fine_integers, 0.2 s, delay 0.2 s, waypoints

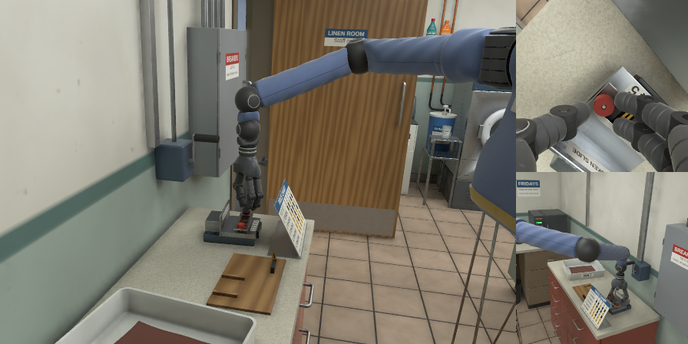R 685 -614 101, 1 1 -100, -54 84 0, 24, tips 0 -24 177, 15 23 178, -15 23 178. Camera 676 745 650, -2 -95 -30, -100 1 3
68488,-61382,10054,-8774,30088,57,2448,0,-2409,17661,1517,2262,17804,-1517,2315,17806

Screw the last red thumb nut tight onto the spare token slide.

68623,-61229,10059,-19545,24495,-55,2434,0,-2377,17654,1517,2248,17791,-1517,2325,17800
